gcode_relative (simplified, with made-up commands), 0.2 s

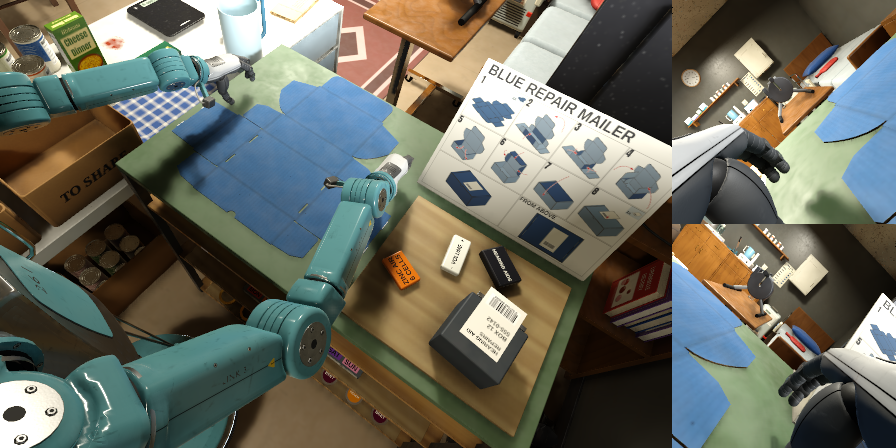R 720 -247 30, 36 0 -93, 93 -1 36, 67, tips 15 6 124, 21 88 126, 4 88 125. L 723 223 30, 37 0 -93, -93 1 -37, 66, tips 15 -6 125, 21 -87 125, 4 -87 125. Base. Camera 191 -399 720, 45 23 -86, 59 -81 9

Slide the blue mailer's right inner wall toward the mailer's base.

T1 G91 G1 X-0.8 Y-0.2 Z-1.0 A0.0 B0.0 C0.0 S66.9
T2 G91 G1 X-0.7 Y0.1 Z-0.6 A0.0 B0.0 C0.0 S66.4
